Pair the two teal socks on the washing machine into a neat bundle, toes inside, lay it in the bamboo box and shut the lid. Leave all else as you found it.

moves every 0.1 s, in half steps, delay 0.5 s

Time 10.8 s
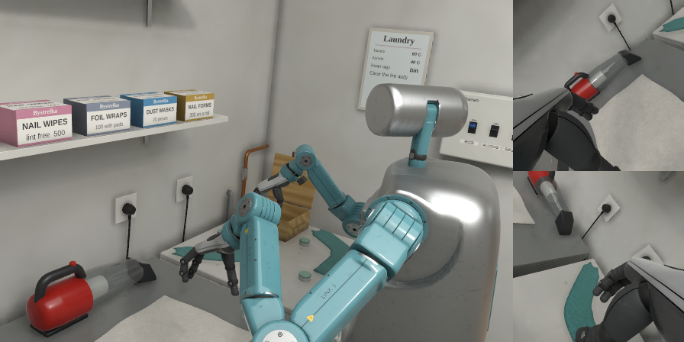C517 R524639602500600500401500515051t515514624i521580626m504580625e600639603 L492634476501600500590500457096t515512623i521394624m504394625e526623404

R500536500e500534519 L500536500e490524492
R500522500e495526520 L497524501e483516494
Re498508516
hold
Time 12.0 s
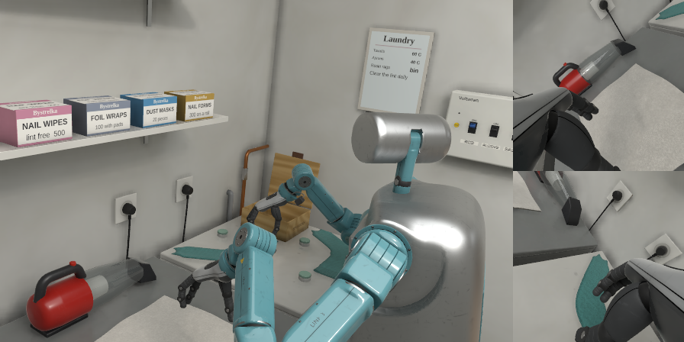C517 R524655602500600500401500515051t515514624i521580626m504580625e602652611 L491651476501600500590499457096t515512623i521394624m504394625e523635401

R409524523499478502500
R412534522500486500500
R416544521502492501500
R420548520
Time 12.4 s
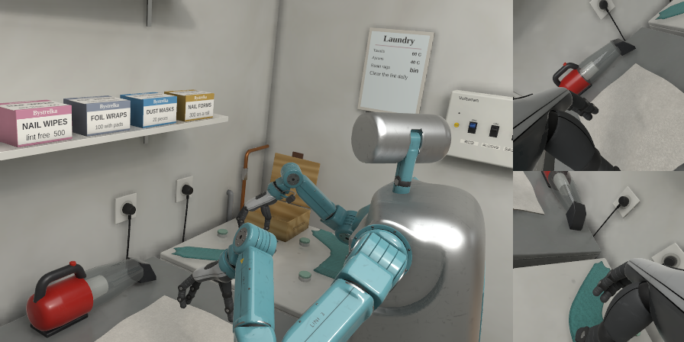C517 R513657605501600500400501502051t515514624i521580626m504580625e597650611 L491651476501600500590499457096t515512623i521394624m504394625e523635401

R427546519
R447536513
R465524509
R483512505
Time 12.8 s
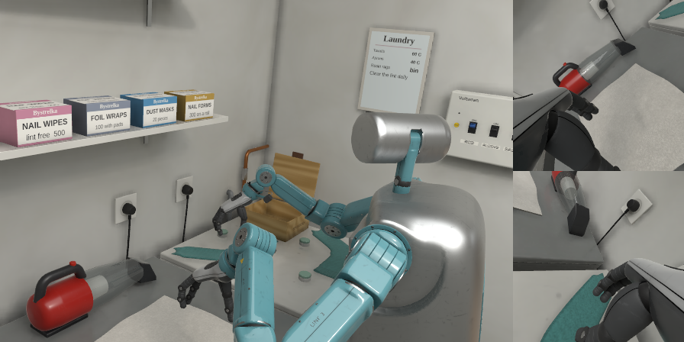C517 R494662609501600499401501487051t515514624i521580626m504580625e583644608 L491651476501600500590499457096t515512623i521394624m504394625e523635401

hold
R500502500
hold
R499506502
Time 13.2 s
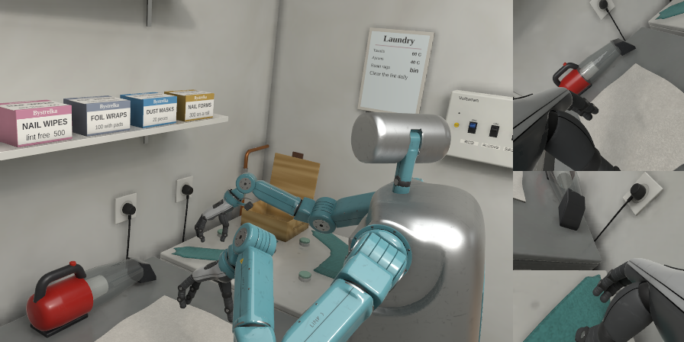C517 R480671612501600499401501486051t515514624i521580626m504580625e572637603 L491651476501600500590499457096t515512623i521394624m504394625e523635401

R499528502
R499552502
R499556502
R500542500
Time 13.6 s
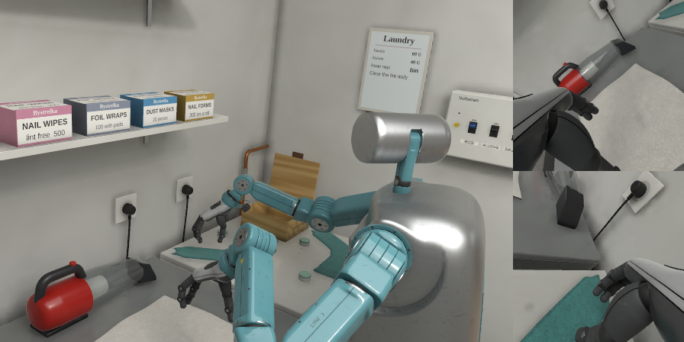C517 R479672613500600500401500487051t515514624i521580626m504580625e570636601 L491651476501600500590499457096t515512623i521394624m504394625e523635401

R501522498
hold
hold
R500506500 L500500500
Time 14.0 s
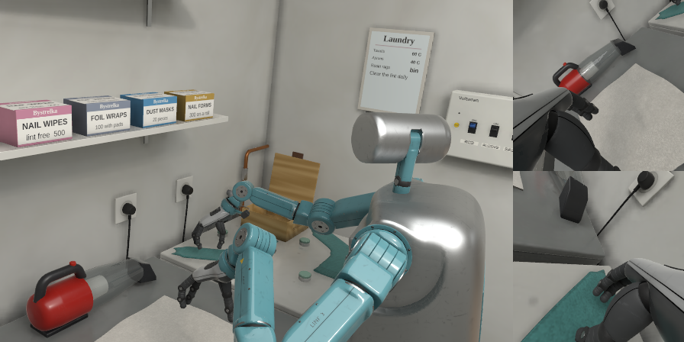C517 R479679613501600500401501487051t515514624i521580626m504580625e571638600 L491651476501600500590499457096t515512623i521394624m504394625e523635401

R500508500
R500508500
hold
hold
Rt500505500i500495500m500495500
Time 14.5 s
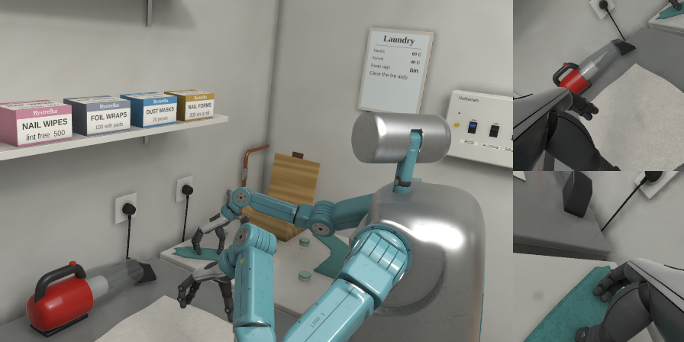C517 R479683613500600500401500487051t515514624i521580626m504580625e571639599 L491651476501600500590499457096t515512623i521394624m504394625e523635401

hold
Rt500505500i500495500
Rt500505500i500495500m500495500
Ri500495500
Rt500504500i500495500m500496500
Rt500505500i500495500m500496500
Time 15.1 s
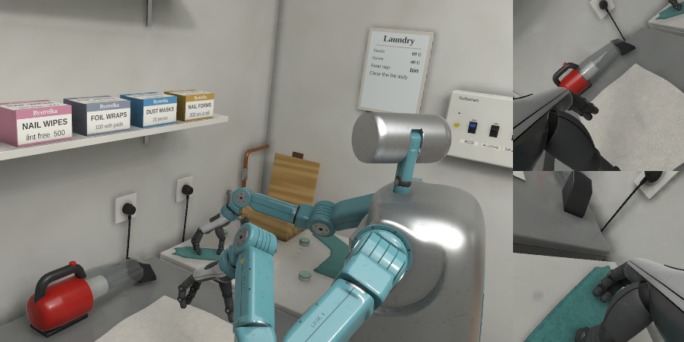C517 R479683613500600500401500487050t515514624i521579625m504579625e571639599 L491651476501600500590499457096t515512623i521394624m504394625e523635401

Rt500505500i500495500m500496500
Rt500505500i500495500m500496500
Rt500505500i500495500m500496500
Rt500505500i500495500m500496500
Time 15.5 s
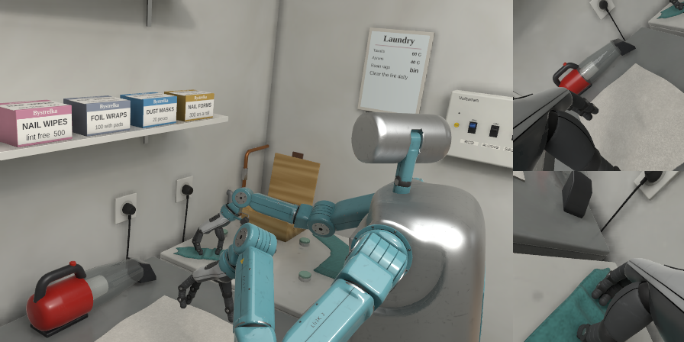C517 R479683613500600500401500487039t515519625i521573625m504572625e571639599 L491651476501600500590499457096t515512623i521394624m504394625e523635401

Rt500506500i500495500m500496501
Rt500506500i500495500m500496501
Rt500506500i500495500m500495500
Rt500506500i500494500m500494500
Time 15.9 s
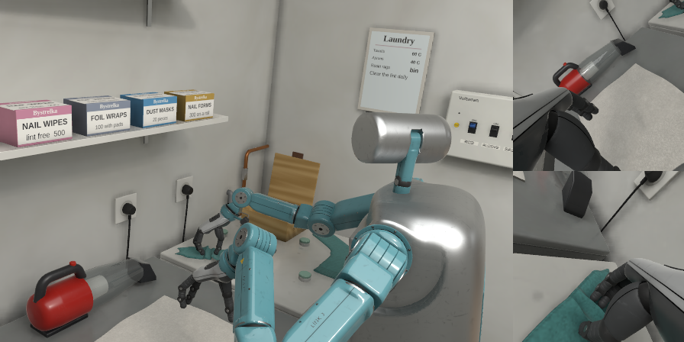C517 R479683613500600500401500487030t515523625i521568625m504568625e571639599 L491651476501600500590499457096t515512623i521394624m504394625e523635401

Rt501506500i500494500m500494500
Rt501506500i500494500m500495500
Rt500507500i500494500m500494500
Rt500507500i500494500m500495500
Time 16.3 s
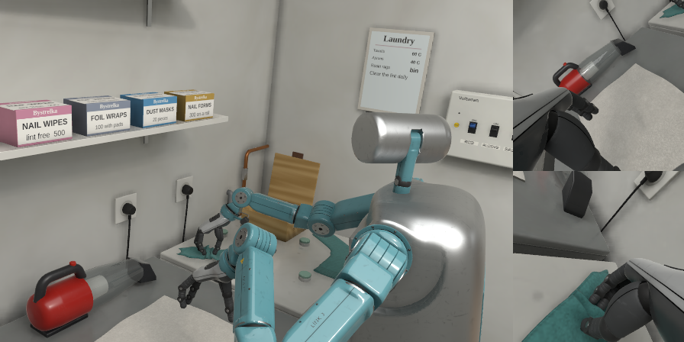C517 R479683613500600500401500487020t515528625i521562626m504563626e571639599 L491651476501600500590499457096t515512623i521394624m504394625e523635401

Rt500507500i500493499m500494500
Ri500494498m500494499
Rt500506498i500496499m500498499
Rt502521492i498487495m500494496
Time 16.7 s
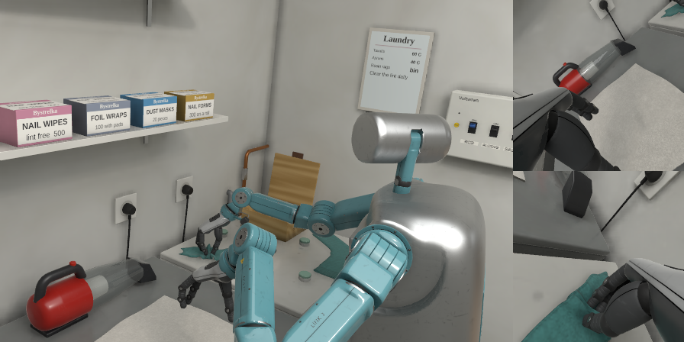C517 R479683613500600500401500487007t515534625i521555626m504556626e571639599 L491651476501600500590499457096t515512623i521394624m504394625e523635401

Rt504535484i497478490m501489494
Rt506544476i496471484m501485491
Rm501486492
hold
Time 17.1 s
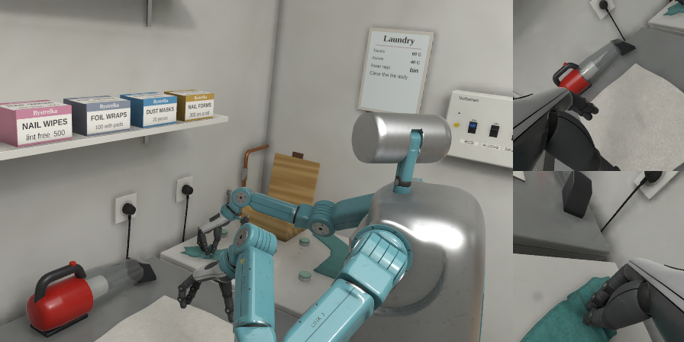C517 R479683613500600500401500487000t515536626i521551626m504551626e571639599 L491651476501600500590499457096t515512623i521394624m504394625e523635401

hold
hold
hold
hold
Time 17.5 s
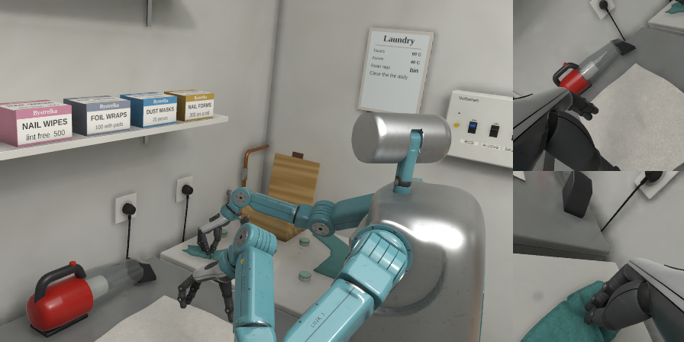C517 R479683613500600500401500487000t514538625i522549625m505550625e571639599 L491651476501600500590499457096t515512623i521394624m504394625e523635401

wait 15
R506494506
R518466515
R533440527497498503500
R547428534493494508500
R561430539492488512500
R570432542488484515500
R576432544488482517500
R577432547488480517500
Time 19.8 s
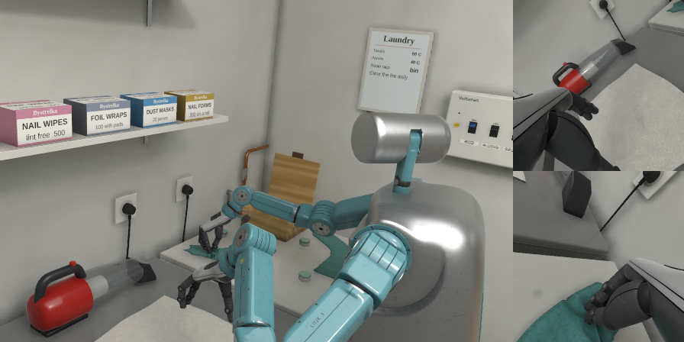C517 R480680614500600500401500487000t514538625i522548625m506550625e572639601 L491651476501600500590499457096t515512623i521394624m504394625e523635401

R579436547486478516500
R582442550485478514500
R584448551485478514500
R582450550485478514500t507543476
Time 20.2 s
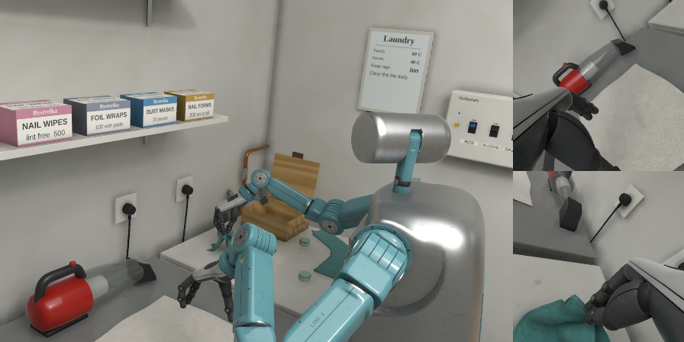C517 R492665622492600494403491480000t514538625i522548625m506550625e583641610 L491651476501600500590499457096t515512623i521394624m504394625e523635401

R568460541488480510500
R547472529492486506500
R526484518495492502500m500486492
hold
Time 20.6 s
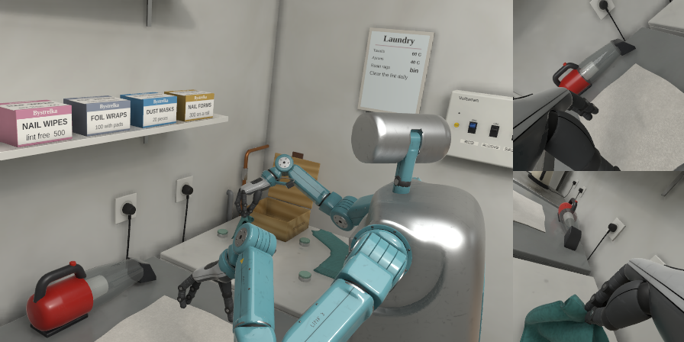C517 R509652632482597483409477467000t514539625i522548625m506550625e594639618 L491651476501600500590499457096t515512623i521394624m504394625e523635401

R502498501498500499500
hold
hold
hold
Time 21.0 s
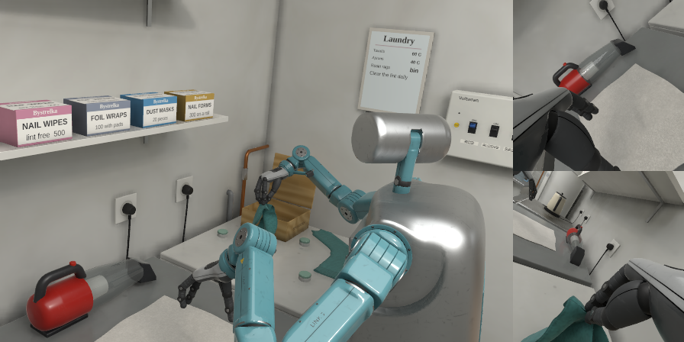C517 R523643640477593473416467457000t514539625i522548625m506550625e600634623 L491651476501600500590499457096t515512623i521394624m504394625e523635401

R500496500 L500496500
R500484500e499484497 L500484500e501482498
R502468501e499466496 L503468499e505464498
R503454499501500503500e498452493 L503456499e505454498
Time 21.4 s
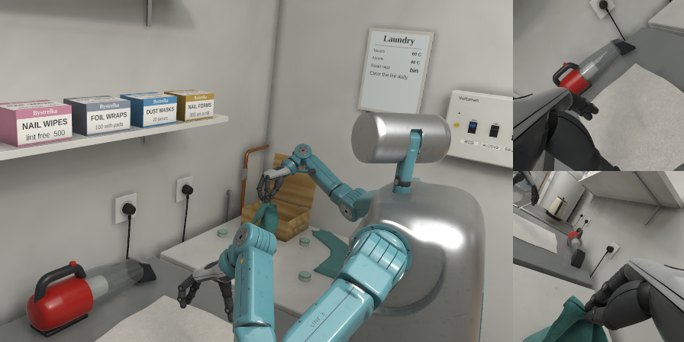C517 R524642641477593471416466457000t513539625i522548625m503549625e600634623 L491651476501600500590499457096t515512623i521394624m504394625e523635401

R503448499e498446495 L501448498e502452501
R500450500e498446495 L498450499e501454503
R499454502e496448494 L499454502e503458503
R500456500e496448494 L499456502e504458501
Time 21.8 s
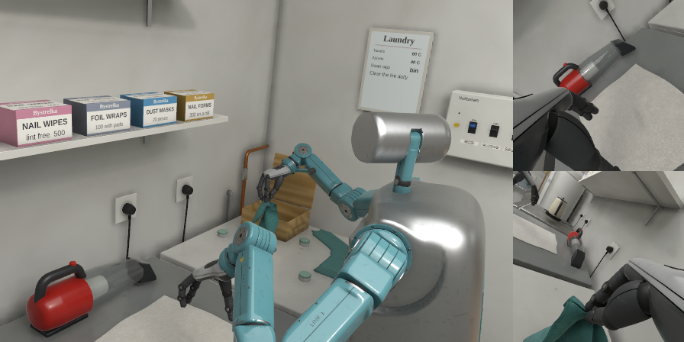C517 R524641641477593471416466457000t513539625i522548625m503549625e600632623 L491649476501600500590499457096t515512623i521394624m504394625e523634401

R500458500e498448495 L500458500e506458500
R500458500e498448495 L500458500e506458500
R498458499e498448495 L500458500e506456500
R497460501e496448494 L500458500e504456499
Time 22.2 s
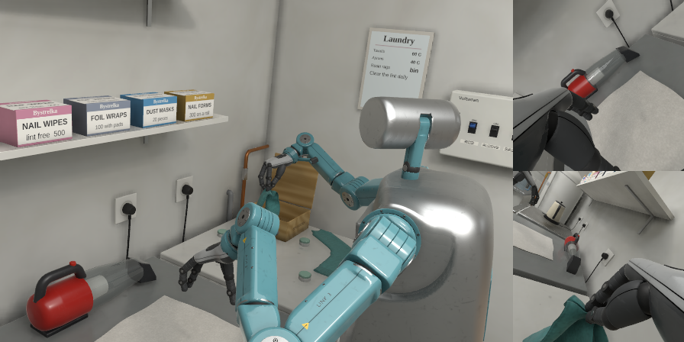C517 R525630641476593471417465457000t513539625i522548625m503549625e600621622 L491639476501600500590499457096t515512623i521394624m504394625e523624401

R499468502e496452494 L500466500e507460498
R500480500e498464493 L499478502e510470497
R500494500499500497500e497484497 Le505486498
L500500500
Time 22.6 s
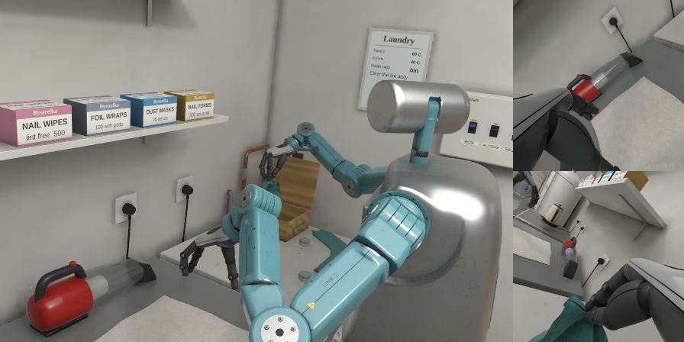C517 R525620641476593471417465457000t513539625i522548625m503549625e599610621 L491629476501600500590499457096t515512623i521394624m504394625e524615401

R498500499500500500500
hold
hold
hold
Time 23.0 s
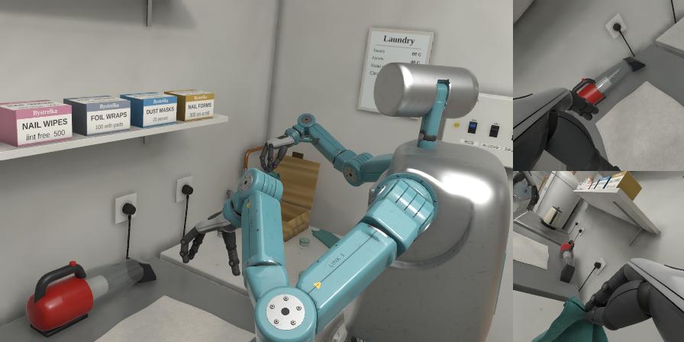C517 R524613641476593471417465457000t513539625i522548625m503549625e599600619 L491622476501600500590499457096t515512623i521394624m504394625e526606401

hold
hold
hold
hold
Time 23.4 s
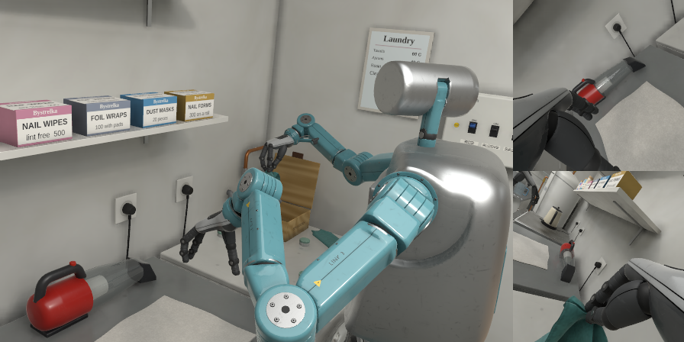C517 R524613641477593471417466457000t513539625i522548625m503549625e598600619 L491622476501600500590499457096t515512623i521394624m504394625e526606401

hold
hold
hold
R506500494498496499500
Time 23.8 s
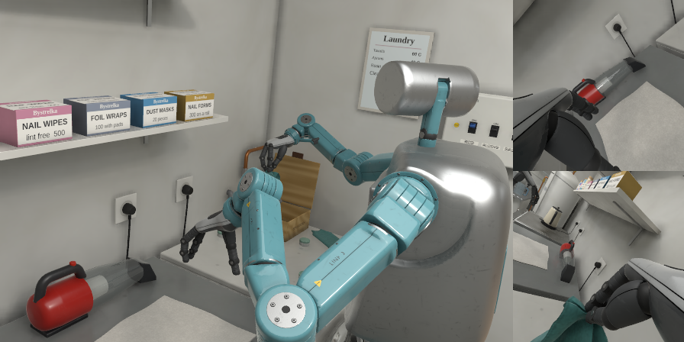C517 R524613641477593471417466457000t513539625i522548625m503549625e598600619 L491622476501600500590499457096t515512623i521394624m504394625e526606401

R515500486498492499500
R530498477496484501500
R543498464494476500500 L500500500
R554500456494470500500e530516504
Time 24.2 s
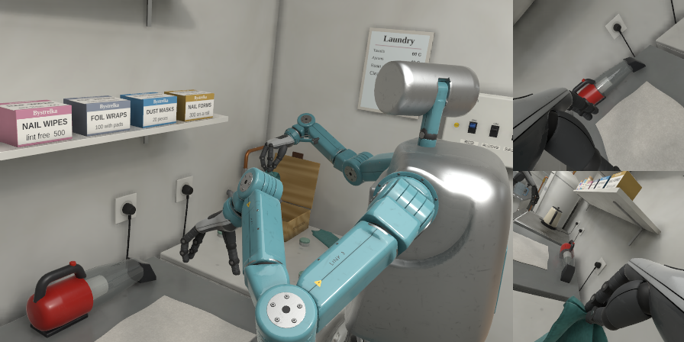C517 R524613641477593471417466457000t513539625i522548625m503549625e598600619 L491622476501600500590499457096t515512623i521394624m504394625e526606401

R559500449492466499500e542514508
R561500448491464501500e545510512
R559500447489464500500e545506512
R559500447489464500500e543502511
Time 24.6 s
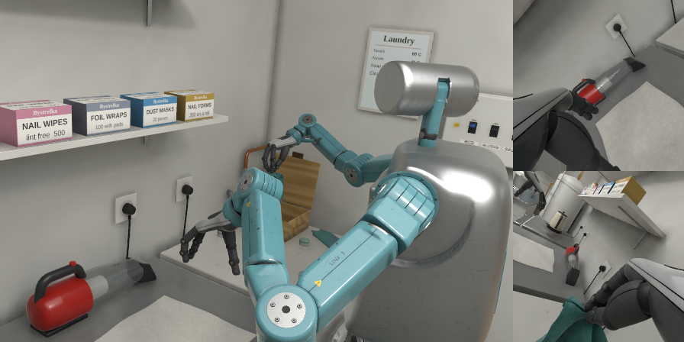C517 R527613639478593469418465454000t513539625i522548625m503549625e600602619 L491622476501600500590499457096t515512623i521394624m504394625e526606401

R559500447490462499500e543498509
R559500447490464499500e543494511
R559500447489464500500e543494509
R560500445489464500500e543490511
